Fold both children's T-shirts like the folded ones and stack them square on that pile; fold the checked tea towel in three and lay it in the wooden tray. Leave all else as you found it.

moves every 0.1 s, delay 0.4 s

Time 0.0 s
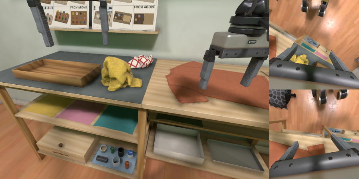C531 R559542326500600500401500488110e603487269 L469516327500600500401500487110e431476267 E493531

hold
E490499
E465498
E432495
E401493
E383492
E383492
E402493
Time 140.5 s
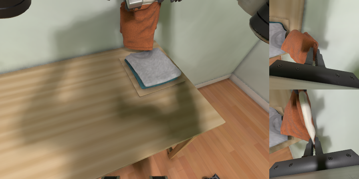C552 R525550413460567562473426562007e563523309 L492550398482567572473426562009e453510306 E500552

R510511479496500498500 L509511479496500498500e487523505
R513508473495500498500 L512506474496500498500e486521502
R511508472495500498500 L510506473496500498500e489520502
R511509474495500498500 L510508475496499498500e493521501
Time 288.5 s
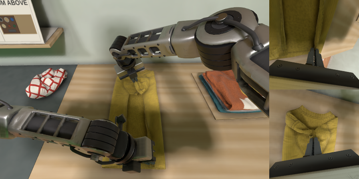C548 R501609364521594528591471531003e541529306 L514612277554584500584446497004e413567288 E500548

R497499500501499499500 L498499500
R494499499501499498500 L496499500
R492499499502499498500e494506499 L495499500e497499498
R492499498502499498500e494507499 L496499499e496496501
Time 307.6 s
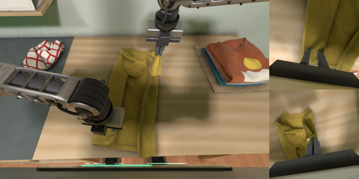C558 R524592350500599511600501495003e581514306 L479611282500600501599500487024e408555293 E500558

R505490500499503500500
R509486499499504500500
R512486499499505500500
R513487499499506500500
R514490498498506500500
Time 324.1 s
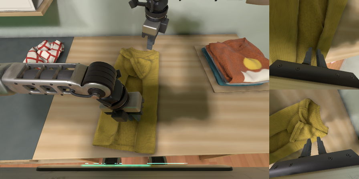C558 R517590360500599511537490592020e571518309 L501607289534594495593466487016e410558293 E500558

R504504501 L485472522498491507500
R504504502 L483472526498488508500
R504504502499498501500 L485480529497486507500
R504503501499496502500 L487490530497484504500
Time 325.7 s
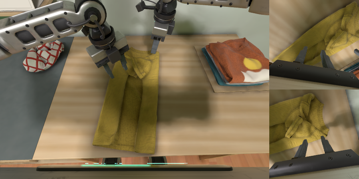C558 R521594362490599505521497598046e575523308 L486592328519598498580486558046e411546298 E500558

R502502501 L499502528498482501500
R502502501 L500503529498483501500
R502503501 L502505529498483501500
R502503501 L504507529498482501500
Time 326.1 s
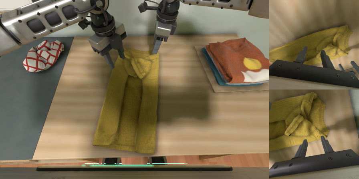C558 R522595362487599502515500599046e576525308 L484592341516599498562492578046e416545301 E500558

R501502501 L506508529498482501500
R501502502 L506509528498483501500
R501502501 L505508523498486501500
R500502500 L504506517499489501500
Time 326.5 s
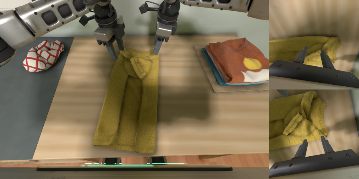C558 R523597362487599502514500599046e576526308 L484594353515599498540496592046e423544304 E500558

R500501500 L503502509
L501501503
hold
L500500500500500500500
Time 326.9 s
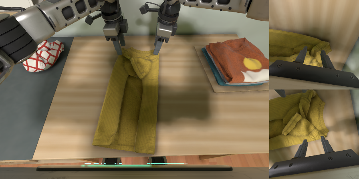C558 R523597363487599502514500599046e576526308 L487597364514599497518500598046e435543307 E500558

L500500500
hold
B501500500
B507500500
B515500500
B517500500
B510500500
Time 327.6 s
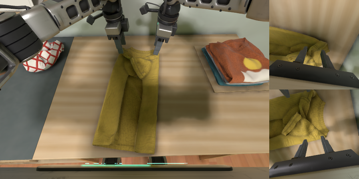C558 R523597363487599502514500599046e576527308 L487598366514599498514500599046e438542308 E500558

hold
hold
hold
hold
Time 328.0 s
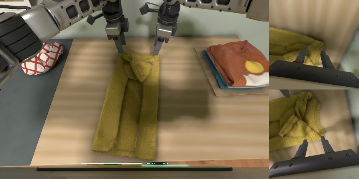C558 R523598363487599502514500599046e576527308 L487598366514599498514500599046e438542308 E500558

hold
hold
R505508502498500501500 L504508505498500500500
R510516504497500502500 L507516509496500499500
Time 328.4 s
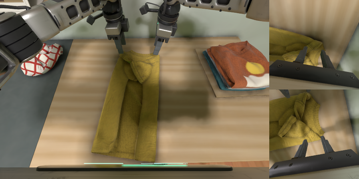C558 R523597363487599502514500599046e576527308 L487598366514599498515500599046e438543308 E500558

R509521504497500502500 L507520508496500499500
R505521503498500502500 L503521505
R501522502 L501522502499500500500
R501521501 L500521501
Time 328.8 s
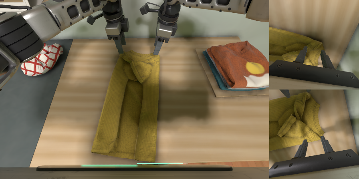C558 R524598364487599501514501599046e576527308 L488599367514599497514501599046e440543308 E500558

R500514501 L500513501
hold
R500500500
hold
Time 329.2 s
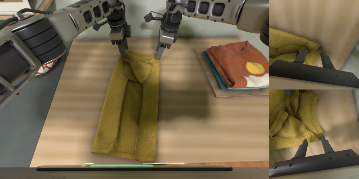C558 R527608365484599497514505599046e574534308 L489608369515599493515505599046e452544308 E500558

hold
L500501500
R500502500
R499503500 L501502500
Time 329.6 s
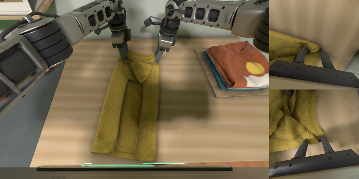C558 R527611365484599498514505599046e573536308 L489611369515599493515505599046e454545307 E500558

R499504500
R499504500
R499505500 L500502500
R499505500
R499505499
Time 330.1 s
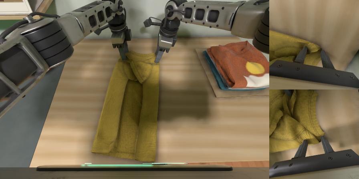C558 R527612365484599498514505599046e573536308 L490611369515599493515505599046e455545307 E500558

hold
hold
L500502500
R499505500500500500493 L500502500500500500493
R499504500
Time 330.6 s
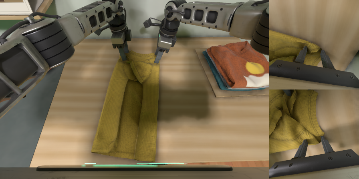C558 R527612365484599497514505599045e572537308 L490612369515599493515505599046e455545307 E500558

R500504500500500500493 L500503501500499500493
hold
R501504501500501500493 L500503501500500500493
hold
R500504501500500500493 L500503501500500500493
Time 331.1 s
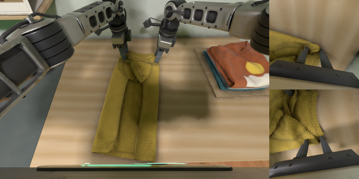C558 R526612365484599497514505599039e572537309 L490612369515599493515505599039e455545307 E500558

hold
R500504501501500500493 L500503502500500500493
hold
R501503501500500500495 L500503501501500500495
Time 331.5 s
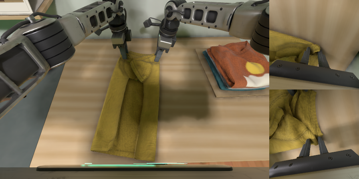C558 R526612365484599497515506599026e572537309 L490612369514599492514506599026e455545307 E500558

hold
R500504500500500500497 L499503501500500500497
L499504501
hold
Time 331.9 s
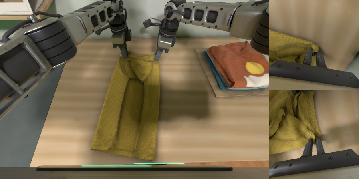C558 R526612365484599497514505599013e572537309 L490612369514599492514506599013e457544307 E500558

hold
R501504500500500499497 L499503501500500500497
hold
L500503500500500500504
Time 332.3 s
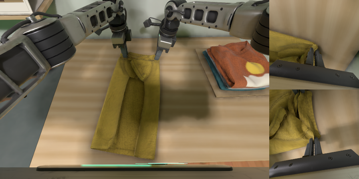C558 R526612365483599497514505599005e572537309 L490612369514599493515505599006e456545307 E500558

R501504500500500500504
hold
hold
L499504501
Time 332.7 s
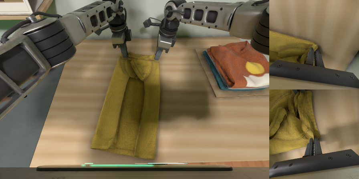C558 R526612365484599497514505599004e572537309 L490612369515599492515505599005e456544307 E500558

hold
hold
hold
hold
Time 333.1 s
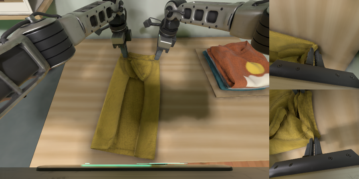C558 R526612365484599497514505599004e572537308 L490612369515599493515505599005e456545307 E500558

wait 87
R501496500502500499500 L499495500503499500500
R501486499504500498500 L499486500506499500500
R501474497507500497500 L497476497508500500500
R501467494510500497500 L498468494510500499500
R500465490511500498500 L498465490511500499500
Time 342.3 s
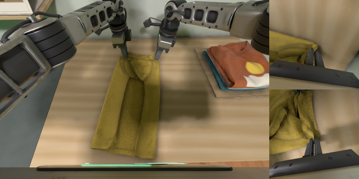C558 R526612365483599497514505599004e572537308 L490612369515599492515505599005e456544307 E500558

R498466487511500498500 L498466487511500498500
R498468484511500498500 L498468483511500498500
R497470481511500498500 L498469481511500498500
R496472478511500498500 L498471478511500499500
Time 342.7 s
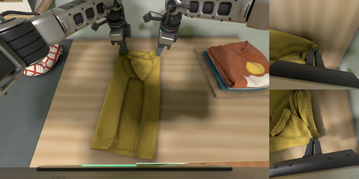C558 R527603363487599508514494599004e579528307 L489602368515599504514494599005e438545307 E500558

R496474476510500498500 L497474476510501499500
R496477473510500499500 L496478473509501499500
R496481472509500499500 L496481472509500498500
R497487475507500499500e504487494 L497486475508500498500
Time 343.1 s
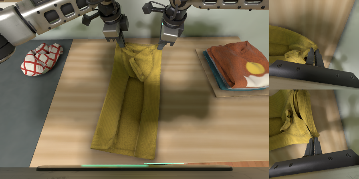C558 R526589357490596524514477596004e589518303 L488588361517596521513477596005e422542305 E500558

R497492481505500499500 L497491481505500499500
R498496490 L498496490502500500500
R500499497 L500500496
hold
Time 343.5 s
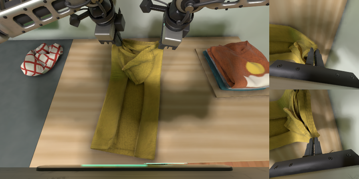C558 R524578346492592539513462592004e594511299 L486578350519592535513462592005e411540301 E500558

hold
hold
hold
B499500500
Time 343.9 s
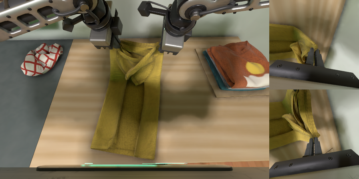C558 R523576340492590543513458590004e595508298 L486576344520590539512458590005e408540299 E500558

B491500500
R500500500501500500500 L500499500501500500500 B477500500
B461500499
R500498497 B450500499
